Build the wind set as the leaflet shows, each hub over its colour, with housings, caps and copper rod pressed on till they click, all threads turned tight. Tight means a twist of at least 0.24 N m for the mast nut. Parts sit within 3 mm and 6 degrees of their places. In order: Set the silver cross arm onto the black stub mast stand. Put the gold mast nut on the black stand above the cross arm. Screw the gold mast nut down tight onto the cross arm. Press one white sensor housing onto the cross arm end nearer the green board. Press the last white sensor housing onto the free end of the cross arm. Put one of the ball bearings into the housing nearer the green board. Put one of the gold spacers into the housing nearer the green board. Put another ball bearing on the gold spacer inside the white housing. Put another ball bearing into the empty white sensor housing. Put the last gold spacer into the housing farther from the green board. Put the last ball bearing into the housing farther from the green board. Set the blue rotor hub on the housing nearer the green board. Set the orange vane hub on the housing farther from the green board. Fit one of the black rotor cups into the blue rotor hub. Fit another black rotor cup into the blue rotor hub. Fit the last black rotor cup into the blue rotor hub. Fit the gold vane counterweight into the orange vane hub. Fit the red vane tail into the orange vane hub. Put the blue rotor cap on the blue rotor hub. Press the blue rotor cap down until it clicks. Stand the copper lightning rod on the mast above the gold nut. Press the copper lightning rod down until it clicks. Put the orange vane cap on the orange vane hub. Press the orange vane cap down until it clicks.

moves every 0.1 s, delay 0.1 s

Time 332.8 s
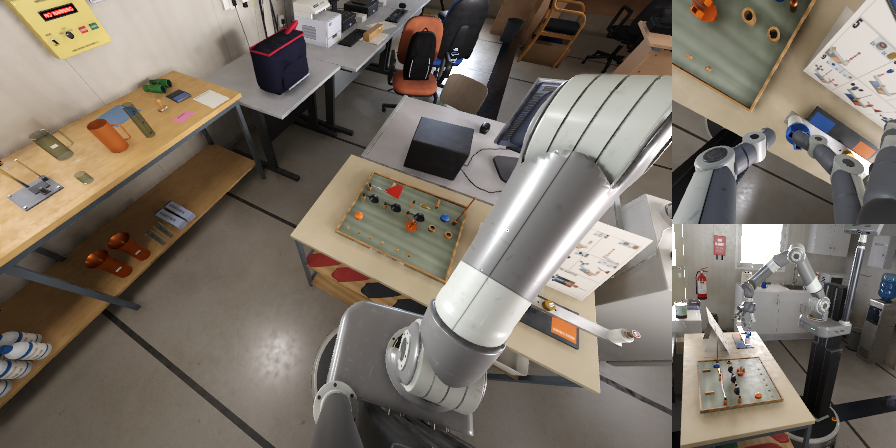C557 R639668337499600500600501502022t500477676i530625657m500521678r470624657e569536306

R466521536
R466521536501500499500
R466521536501500499500
R466520535501499499500
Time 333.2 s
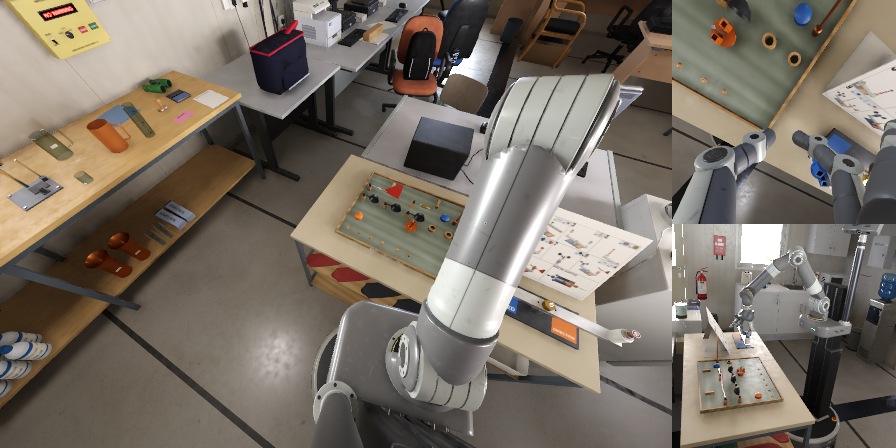C557 R623677353501600499600499503022t500477676i530625657m500521678r470624657e562540314

R467520535501499499500
R466520536
R466520536500500498500
R467521536
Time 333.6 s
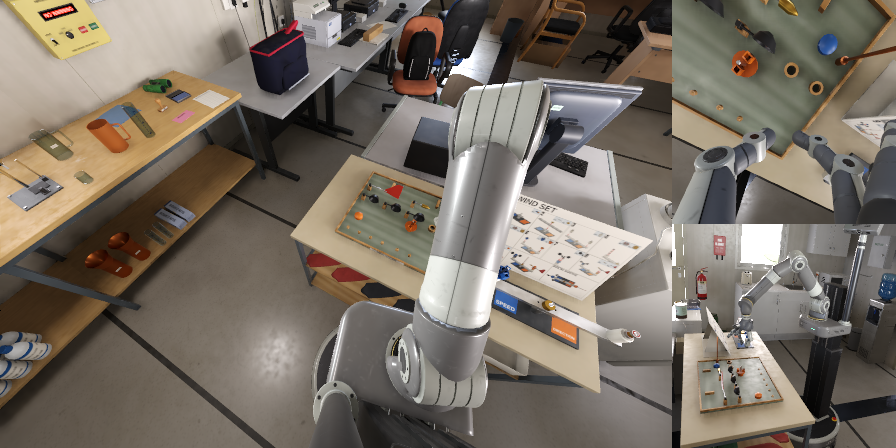C557 R608686369502600500600498503022t500477676i530625657m500521678r470624657e554546323

R466521535501499499500
R469520532
R473520528501500499500
R480518521
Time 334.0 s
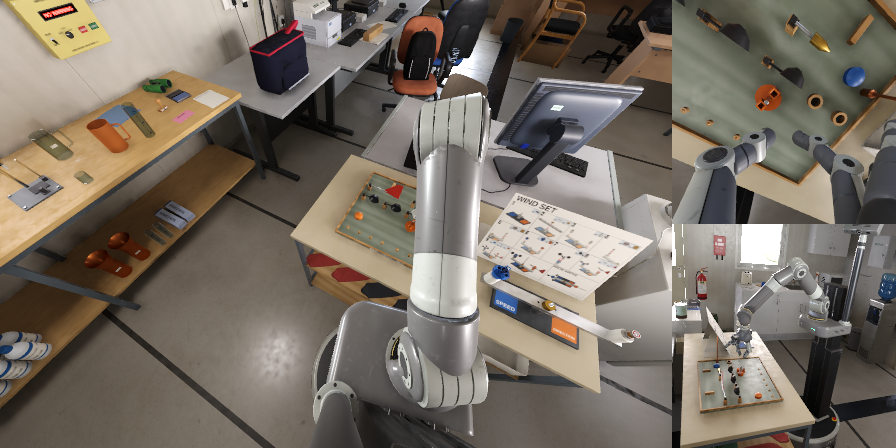C557 R594695384504600500600496504022t500477676i530625657m500521678r470624657e545556331

R487513513
R494506506
hold
R500500500
